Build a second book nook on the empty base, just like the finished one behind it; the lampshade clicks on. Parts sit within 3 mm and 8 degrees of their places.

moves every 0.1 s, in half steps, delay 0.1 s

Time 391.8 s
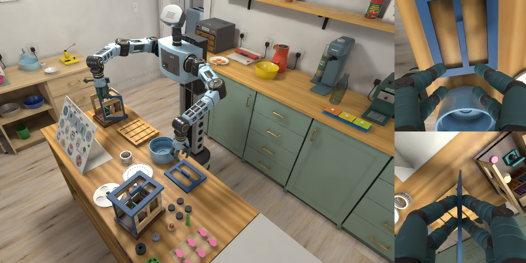C539 R364700584504600500496500600001t518491631i519508631m481508631r481490632e386651657 L487743497500600502420501440036t519526631i519474631m481474631r481526631e534665554

R395526562507594503500 L534534450496478501500
R405526567507588503500 L516516474496488501500
R413526571505580504500
R420528574505572504500
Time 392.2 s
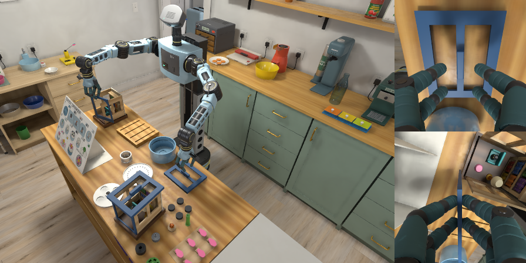C539 R346704593504600502547496588001t518491631i519508631m481508631r481490632e384655657 L492749488499600501429500430036t519526631i519474631m481474631r481526631e528668552

R425534578505560504500
R433540582504544502500
R446542581501522502500
R465542570500500500500
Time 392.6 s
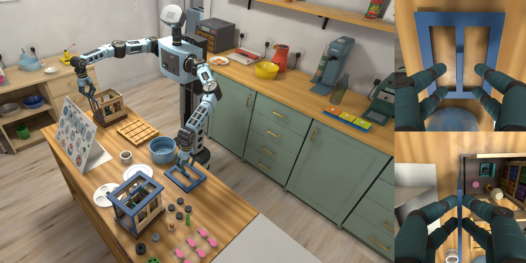C539 R334710605503600503573495568001t518491631i519508631m481508631r481490632e378657664 L492749488499600500429500430036t519526631i519474631m481474631r481526631e528668552

R485532552500488500500
R496518529
hold
hold
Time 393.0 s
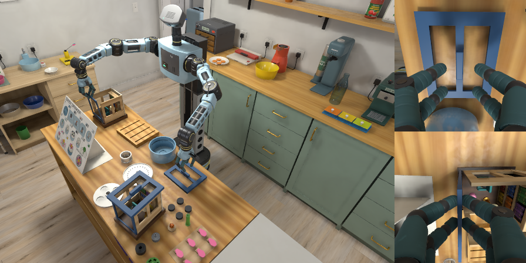C539 R330715612503600504571495570001t518491631i519508631m481508631r481490632e371658674 L492749488499600500429499430036t519526631i519474631m481474631r481526631e528668552

hold
hold
hold
hold
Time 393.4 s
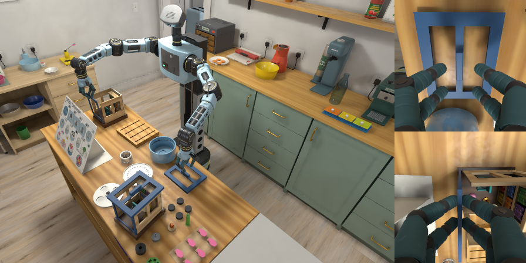C539 R330715612503600504571495571001t518491631i519508631m481508631r481490632e371658675 L492749488499600500429499430036t519526631i519474631m481474631r481526631e528668552

L499496506
R502500506 L497496507
hold
hold
hold
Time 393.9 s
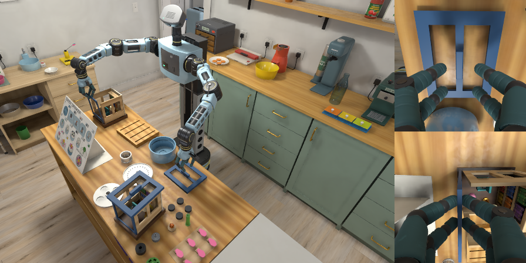C539 R330716613503600504571495571001t518491631i519508631m481508631r481490632e371658675 L492749488499600500429499430036t519526631i519474631m481474631r481526631e528668552

R502498503
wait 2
R505500507496500501500
R508502512494498502500
R510504515492498503500
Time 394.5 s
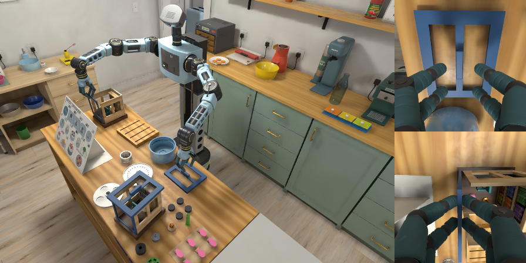C539 R330715612503600504571495571001t518491631i519508631m481508631r481490632e371658675 L492749488499600500429499430036t519526631i519474631m481474631r481526631e528668552

R512504514492498503500
R510504510
R507504507497500499500
hold
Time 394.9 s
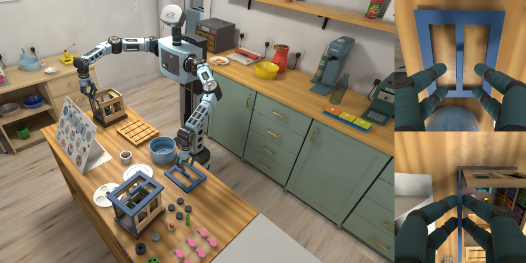C539 R332716614501600500570499572001t518491631i519508631m481508631r481490632e368657682 L492748488499600500429499430036t519526631i519474631m481474631r481526631e528668552

R502502503
hold
hold
R502502503
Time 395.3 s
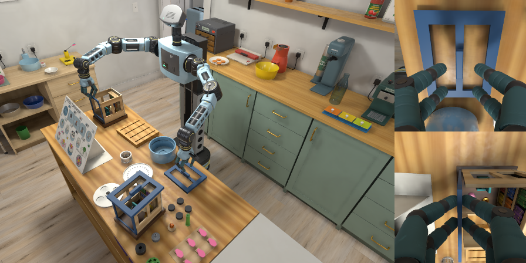C539 R332717614502600499570499571001t518491631i519508631m481508631r481490632e368657682 L492749488499600500429499430036t519526631i519474631m481474631r481526631e528668552

R501504502
hold
R499504503
R501504504
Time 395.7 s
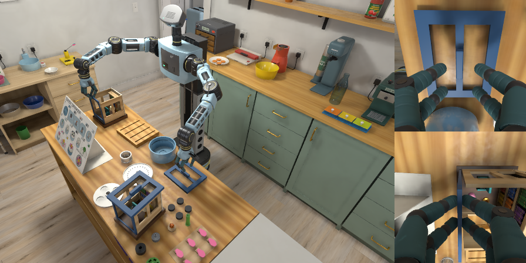C539 R332718614502600499570499571001t518491631i519508631m481508631r481490632e368657682 L492749488499600500429499430036t519526631i519474631m481474631r481526631e528668552

R501504504
R501506504
R502506503
hold
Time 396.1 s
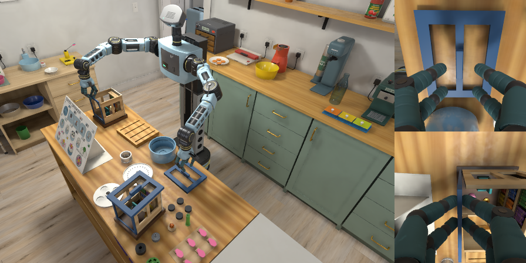C539 R332719614502600499570499571001t518491631i519508631m481508631r481490632e368658682 L492748488499600500429499430036t519526631i519474631m481474631r481526631e528668552

R502502503
hold
R501500504
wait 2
R501504504
R501510504
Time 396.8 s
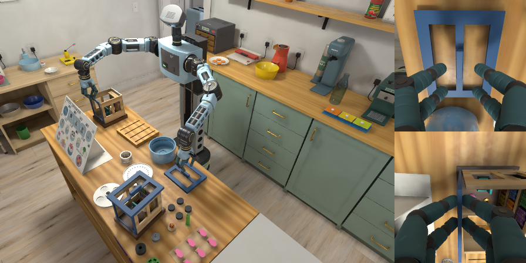C539 R332719614502600499570499571001t518491631i519508631m481508631r481490632e368658682 L492749488499600500429499430036t519526631i519474631m481474631r481526631e528668552

R501514504
R501516502
R501514502
R501514502
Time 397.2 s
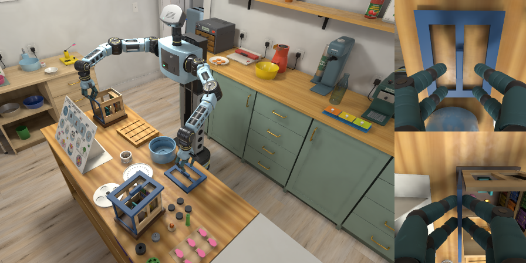C539 R332721614502600500570499571001t518491631i519508631m481508631r481490632e368659682 L492749488499600500429499430036t519526631i519474631m481474631r481526631e528668552

R501510504
R501508504
hold
hold
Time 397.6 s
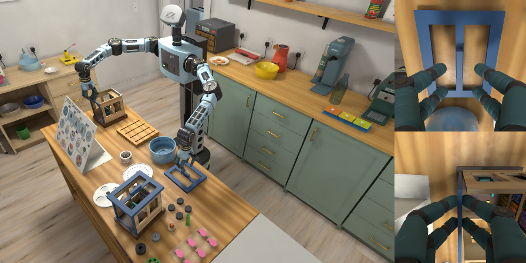C539 R332723614502600499570499571001t518491631i519508631m481508631r481491632e368660682 L492748488499600500429499430036t519526631i519474631m481474631r481526631e528668552

Rt500501500i500499499m500499499r500501499
Rt500501500
Rt500499500i500501500m500501500r500499500
Rt500497500i500502500m500502500r500497500
Rt500495500i500504500m500505500r500495500
R501498504t500486500i500514500m500514500r500486499
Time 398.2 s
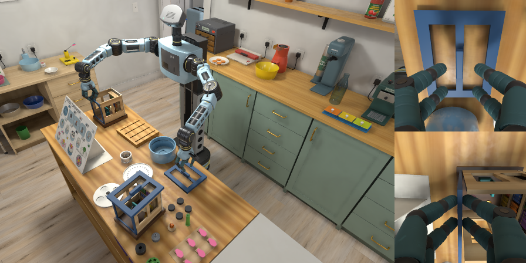C539 R332724614502600499570499571005t518489631i519510631m481510631r481489632e368660682 L492749488499600500429499430036t519526631i519474631m481474631r481526631e528668552

R502490503t500490500i500512500m500512500r500489499
R502478503i500508500m500508500r500493499
R502462503
R499452503
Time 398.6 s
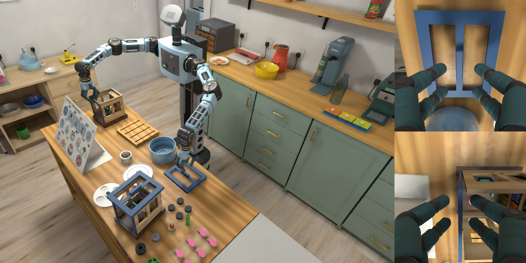C539 R332723614502600499570499571027t518478631i519521631m481521631r481478632e368659682 L492748488499600500429499430036t519526631i519474631m481474631r481526631e528668552

R499460503
hold
hold
hold
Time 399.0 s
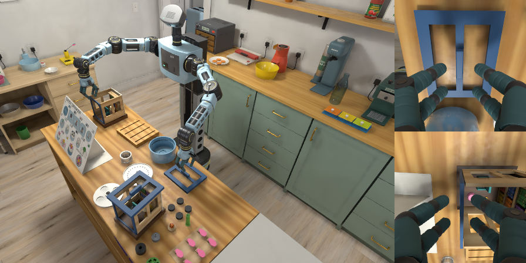C539 R332716614502600499570499571028t518478631i519522631m481522631r481478631e368657682 L492748488499600500429499430036t519526631i519474631m481474631r481526631e528668552

hold
hold
L502514503
L502534503
L502552503501500497500
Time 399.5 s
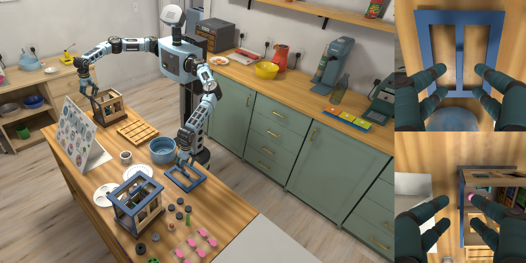C539 R332716614502600499570499571028t518478631i519522631m481522631r481478631e368657682 L492749488499600500429499430036t519526631i519474631m481474631r481526631e528668552

L501562504
L501558504
L501552504
L501538504
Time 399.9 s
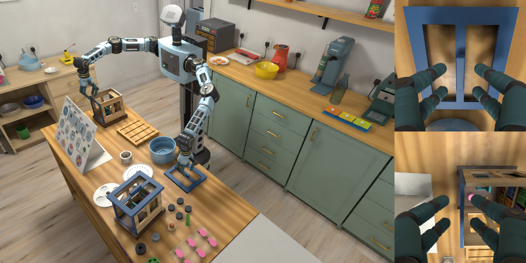C539 R332716614502600499570499571028t518478631i519522631m481522631r481478631e368657682 L492759488501600501429501430036t519526631i519474631m481474631r481526631e523672551

L499528503
L501516504
hold
hold
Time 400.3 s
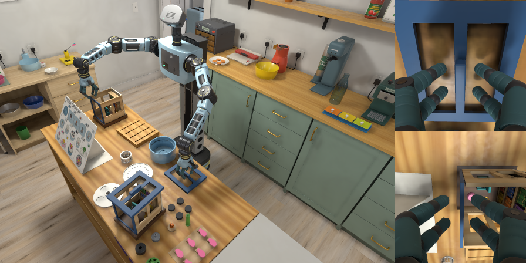C539 R332716614502600499570499571028t518478631i519522631m481522631r481478631e368657682 L492765488501600500429501430036t519526631i519474631m481474631r481526631e521676551

hold
hold
Lt500486500i500507502m500506502r500492501
hold
Li500507501m500507501r500491500
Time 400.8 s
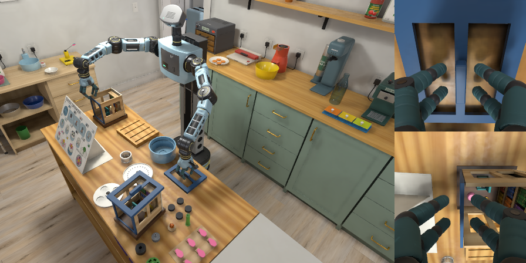C539 R332716614502600499570499571028t518478631i519522631m481522631r481478631e368657682 L492765488501600500429501430027t519520632i519476632m481476632r481523632e521676551

Li500510499m500509499r500491499
Lt500498499i500511498m500510498
Lm500509498
Li500508498m500506499
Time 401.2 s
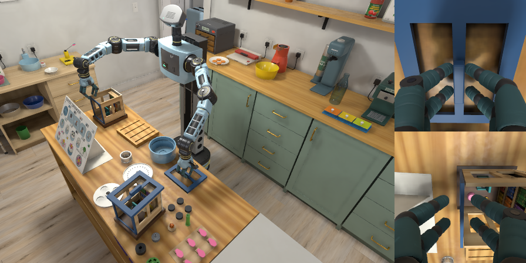C539 R332716614502600499570499571028t518478631i519522631m481522631r481478631e368657682 L492765488501600500429501430012t519513631i519485632m481484632r481514632e521676551

Li500511497m500508499r500497499
Lt500496500i500512497m500509499r500496499
Lt500495499i500512496m500509498r500494498
Lt500492498i500513494m500511497r500492497
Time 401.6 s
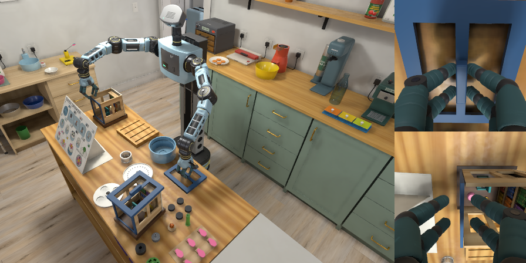C539 R332716614502600499570499571028t518478631i519522631m481522631r481478631e368657682 L492765488500600500429501430009t519515632i519489632m481489632r481515632e521676551

R502498503 Lt500490497i500512495m500512495r500489496
hold
hold
R512484521500496500500 L498474501500504500500t500498499i500502499m500501499r500497499
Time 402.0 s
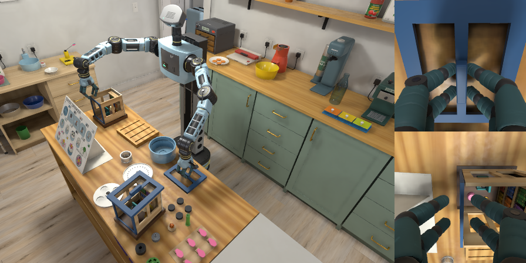C539 R332716614502600499570499571028t518478631i519522631m481522631r481478631e368657682 L492765488500600500429501430009t519514632i519489632m481489632r481515632e521676551

R527468542498494501500 L493448500500508500500t500497498i500504497m500502498r500494498
R546448575498488501500e480462598 L487408502500516500500t500495497i500504497m500501498r500492497
R567438605498480501500e483460628 L478378507500524500500t500494496i500506497m500503497r500490496
R583444628500468500500e492468644 L464362522500538500500t500493496i500509496m500506497r500489496
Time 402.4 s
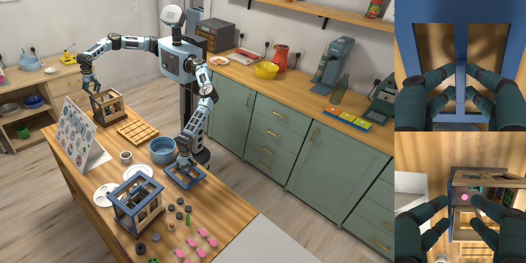C539 R338709623501600499566501575028t518478631i519522631m481522631r481478631e365652696 L490753488501600500424501435010t519513631i519487632m481486632r481513631e525670551

R592454638501458502500 L448366538500552500500t500493497i500513495m500510496r500489496
R593466640503456501500 L428388561500568500500
R589472633503460501500 L411416583500582500500
R572480613503470498500 L399448601500590500500
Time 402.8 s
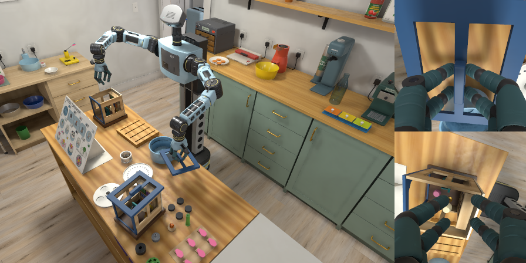C539 R351703643499600499549502587028t518478631i519522631m481522631r481478631e365650716 L482735494500600500409500460009t519513630i519487632m481486632r481512631e529665552

R555484588503480498500 L394470611500594500500e489484498
R534492554 L392486615502594499500e474486494
L392494618502594499500e459488489
L392502618503590501500e448494487
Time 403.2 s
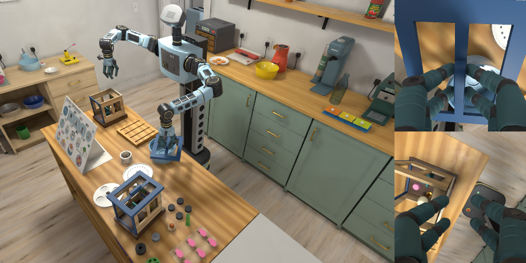C539 R360701656499600499539501592028t518478631i519522631m481522631r481478631e369652732 L464730512501600499401501511009t519513630i519487632m481486632r481512631e529662552

L390504616503586501500e439494489
L394504614503576501500e430492490
L399504608503566501500
L416502589501550502500t500500502i500506499m500508499r500501501
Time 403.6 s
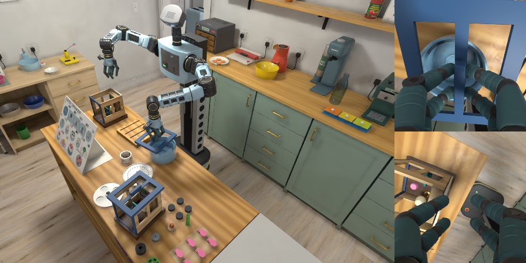C539 R360701656500600500539500592028t518478631i519522631m481522631r481478631e369653732 L444731532501600499419502559009t519513630i519487632m481486632r481512631e517660550

L437502567501534502500t500499503i500509498m500509499r500502501
L463500542501520502500t500498503i500510498
L485500520t500495501i500511497m500510497r500497499
Lt500492498i500512496m500510496r500493497
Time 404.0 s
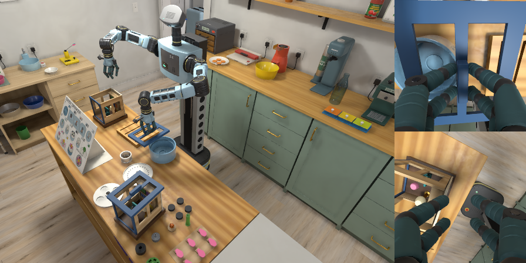C539 R360701656500600500539500592028t518478631i519522631m481522631r481478631e369653732 L436731541501600499429501571010t519516634i519489632m481490632r481517633e511660550

Lt500490494i500511495r500490496
hold
Lt500497496i500501498m500500499
Lt500495496m500500498
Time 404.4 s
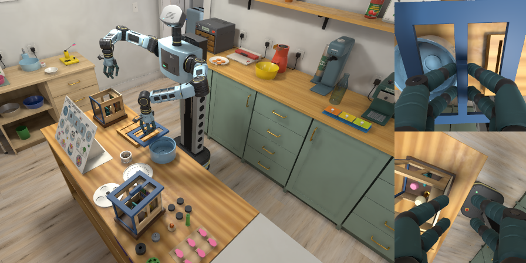C539 R360701656500600500539500592028t518478631i519522631m481522631r481478631e369653732 L436731541500600499430501571009t519514632i519489632m481490632r481516632e510660550

Lt500493495i500502498m500499498
R503498501 L503500501t500492496i500505497m500502498
Lt500492498i500509496m500507497
Lt500494500i500513495m500513496
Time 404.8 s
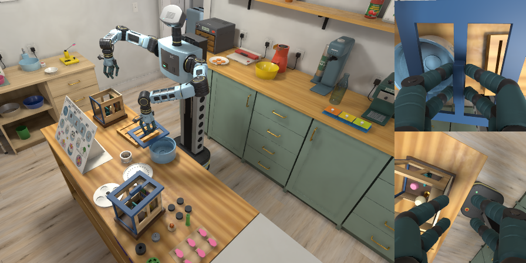C539 R360701656500600500539500592028t518478631i519522631m481522631r481478631e369653732 L436731541500600499430501571009t519512629i519486632m481485632r481512630e510660550

hold
L503498501
Lt500501501i500507499m500510497r500493498
Li500509499m500509497r500492497
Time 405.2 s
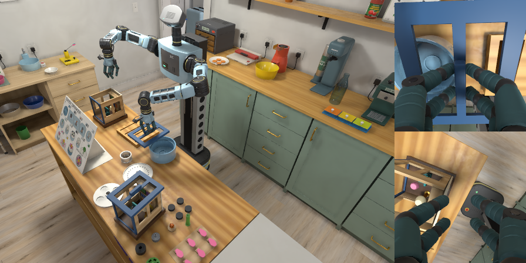C539 R360701656500600500539500592028t518478631i519522631m481522631r481478631e369653732 L436731541500600499430501571009t519512631i519487632m481488631r481514631e511660550

B500497500
Lt499497499i500511497m500508497 B500486500
Lt499495497i500512495 B500471500
Lt499492496i500511495 B500458500
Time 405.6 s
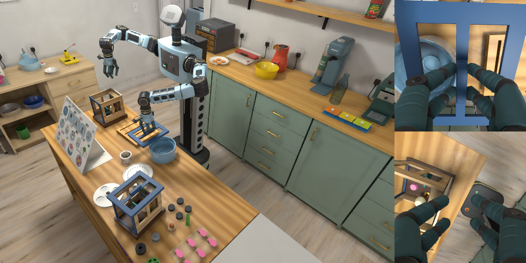C539 R359700658499600501539500592028t518478631i519522631m481522631r481478631e368653734 L435732542500600500430500571010t518515632i519489633m481488632r481514631e509660551

B499449500
L496496508 B499444499
Lt501496500i500502498 B500444500
Lt502494500 B500449500
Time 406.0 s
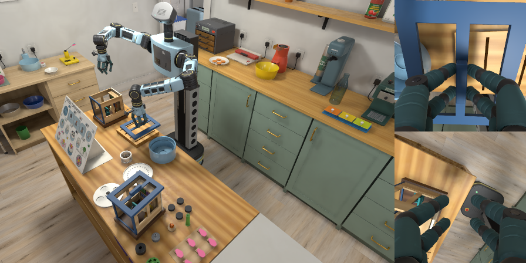C539 R341701678500600500539500592028t518478631i519522631m481522631r481478631e351653753 L417731562500600499430501571009t518514631i519489632m481488632r481514631e492660571

Lt503492499i500502498 B500459500
Lt502491498i500505497 B500473500
Lt501492497i500508496 B500488500
Lt499494496i500513495
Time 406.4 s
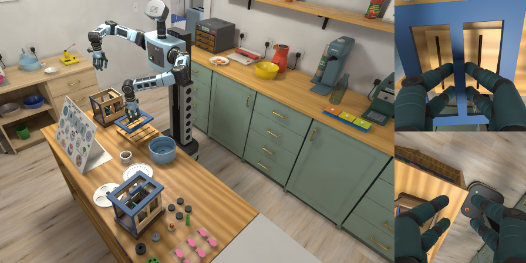C539 R332701688500600500539500592028t518478631i519522631m481522631r481478631e342653762 L408731572501600499430501571009t520511632i519485632m481488632r481514631e484660580

hold
hold
hold
hold
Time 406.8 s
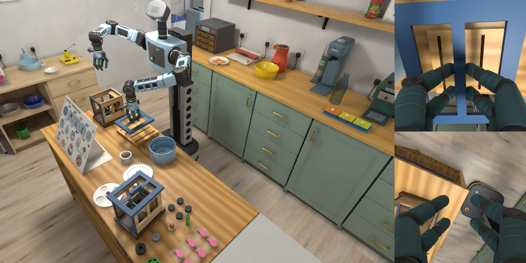C539 R334701686500600500539500592028t518478631i519522631m481522631r481478631e343653762 L410731570500600500430500571009t519512631i519487632m481488632r481514631e484660580

hold
hold
hold
hold
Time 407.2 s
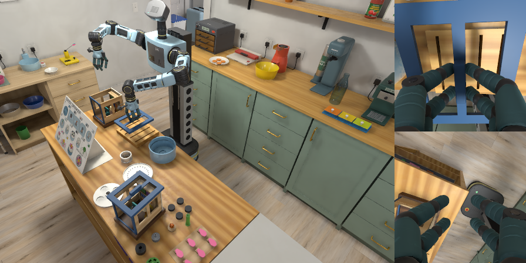C539 R333701687500600500539500592028t518478631i519522631m481522631r481478631e343653762 L409731571500600499430501571009t519512631i519487632m481488632r481514631e484660580

hold
hold
L489486515
L472472529
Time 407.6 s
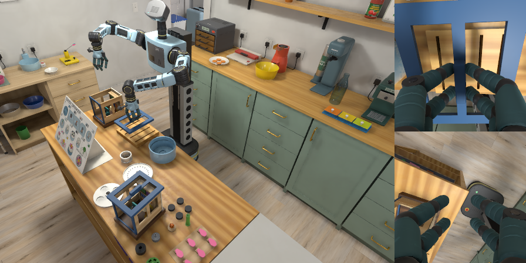C539 R334701687500600500539500592028t518478631i519522631m481522631r481478631e342653762 L409731571500600499430501571009t519512631i519487632m481488632r481514631e484660580

L447452551
L430436567
L419424580
L412420587
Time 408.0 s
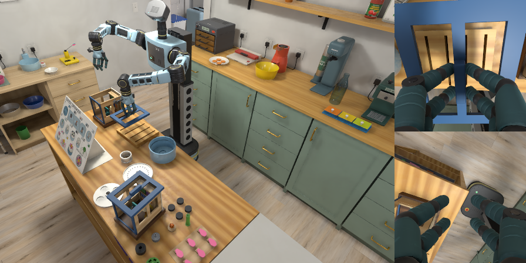C539 R334701687500600500539500592028t518478631i519522631m481522631r481478631e342653762 L400724579500600499430501571009t519512631i519487632m481488632r481514631e478658580

L408420589
L405424592e401464536
L402438594e394468546
L397456597
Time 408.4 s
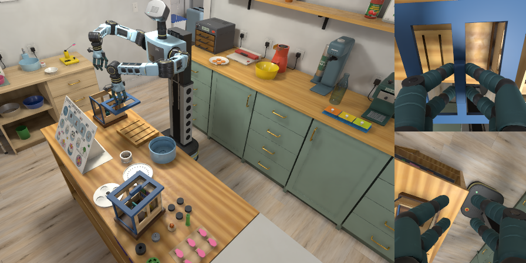C539 R334701687500600500539500592028t518478631i519522631m481522631r481478631e342653762 L385711594501600499430501571009t519512631i519487632m481488632r481514631e463652584

L395478601
L393498602
L398520599
L407532590501500502500
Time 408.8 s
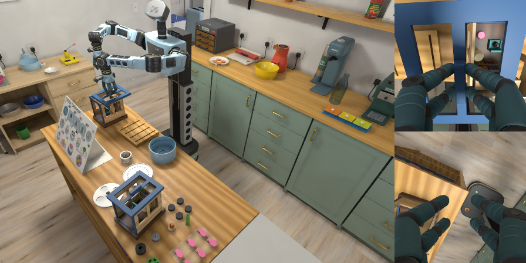C539 R333701687500600500539500592028t518478631i519522631m481522631r481478631e342653762 L367707610501600499430501571009t519512631i519487632m481488632r481514631e444650594

L427534574
L447530553
L472520529
L489510512
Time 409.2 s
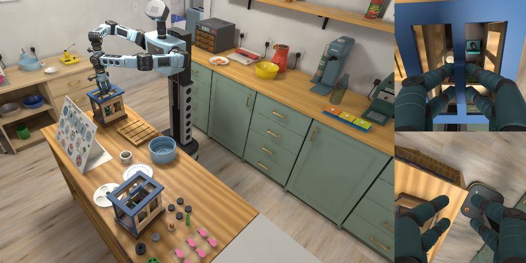C539 R333701687500600500539500592028t518478631i519522631m481522631r481478631e342653762 L354713622502600500430501571009t519512631i519487632m481488632r481514631e430654607

hold
hold
hold
hold
hold
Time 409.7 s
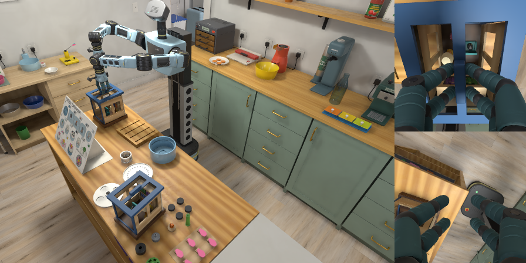C539 R333701687500600500539500592028t518478631i519522631m481522631r481478631e342653762 L353714623501600500430501571009t519512631i519487632m481488632r481514631e428655609

hold
L506498498
hold
hold
hold
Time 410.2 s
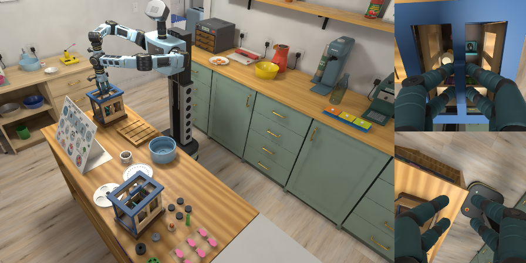C539 R333701687500600500539500592028t518478631i519522631m481522631r481478631e342653762 L353714623501600500430501571009t519512631i519487632m481488632r481514631e429655609

hold
L501504502
L501512504498502501500
L501516504
L504516502
L503512501
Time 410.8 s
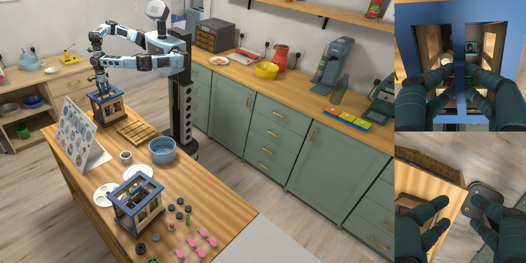C539 R333701687500600500539500592028t518478631i519522631m481522631r481478631e342653762 L353716623500600499430501572009t519512631i519487632m481488632r481514631e428656609

L504510499
L504510499
L504510499
L503508501
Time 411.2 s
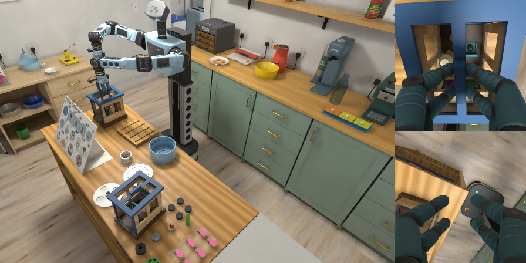C539 R333701687500600500539500592028t518478631i519522631m481522631r481478631e342653762 L353717623500600499430501572009t519512631i519487632m481488632r481514631e428656609

L503506501
L503506501
Lt499500501
Lt498500501
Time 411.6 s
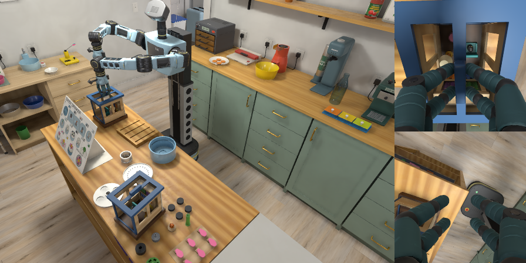C539 R333701687500600500539500592028t518478631i519522631m481522631r481478631e342653762 L353719623500600499430501572009t519512631i519487632m481488632r481514631e428657609

Lt497500501
Lt498498500i500510496r500491497
Lt499495499
Lt501493497
hold
L503504501t501499499i500505498m500504498r500495498
Lt499501501i500501500m500501500r500501500
Lt499503501i500498500m500498500r500502500
L503502501t499504500i500496500m500496500r500504500
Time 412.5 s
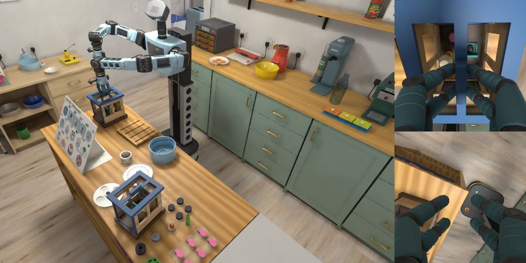C539 R334701687500600500539500592028t518478631i519522631m481522631r481478631e342653762 L353719623500600499430501572011t517515632i519488631m481488632r481516631e428657609

Lt500510499i500490500m500488500r500510500
Lt501512499i500485499m500483499r500514500
L504492499t502508499i500489500m500488499r500508500
L504482499t501503500i500494500m500495500r500503500
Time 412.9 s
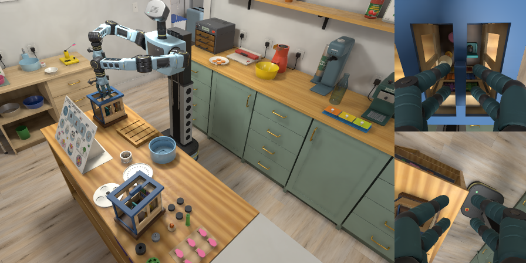C539 R333701687500600500539500592028t518478631i519522631m481522631r481478631e342653762 L353719623500600499430501572032t517526632i519477631m481476631r481526631e428657609

L504466499t501499500i500499500
L504450499t500499500m500501500
L504450499
L503466501
